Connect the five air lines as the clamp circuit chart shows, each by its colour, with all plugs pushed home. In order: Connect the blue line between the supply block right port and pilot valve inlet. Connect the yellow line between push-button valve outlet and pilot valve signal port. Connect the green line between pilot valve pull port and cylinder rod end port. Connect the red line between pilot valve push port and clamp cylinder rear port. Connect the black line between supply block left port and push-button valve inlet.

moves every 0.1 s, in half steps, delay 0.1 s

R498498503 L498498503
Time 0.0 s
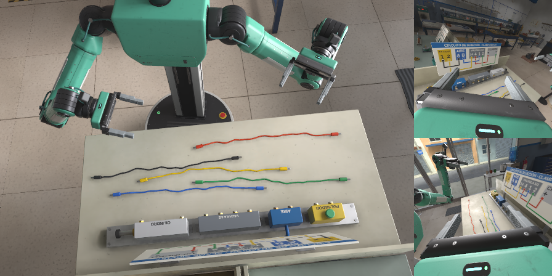C565 R439735375596525484485497401110e339793416 L562720386451525417413495549110e597795457

R498494503 L498494503
R498484503e500486500 L498484503e500486500
R498470503e502472501 L498470503e500472500
R498460503e502462501 L498458503e500460500
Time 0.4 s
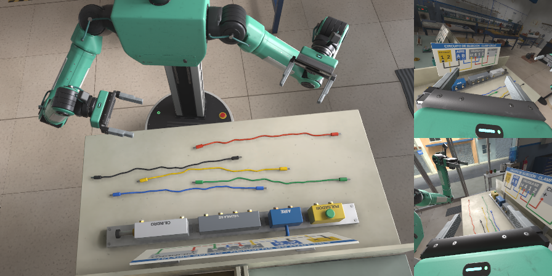C565 R439730375596525484485497401110e339790416 L563716386451525417413495549110e597791457

R498450503e502454497 L498448503e506450499
R498446503e502452494 L498446503e506448499
R499454502e501458498 L498454503e503456499
R497460501e500462500 L496458502e500460500
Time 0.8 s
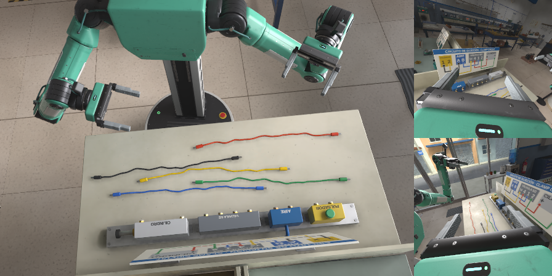C565 R439720375596525484485497401110e339779415 L563706386451526417413495549110e598781457

R496460502e500462500 L496458502e500462500
R497460505e500462500 L498458503e500462500
R498460503e502464501 L498460503e500462500
R498460503e502462501 L498460503e500462500
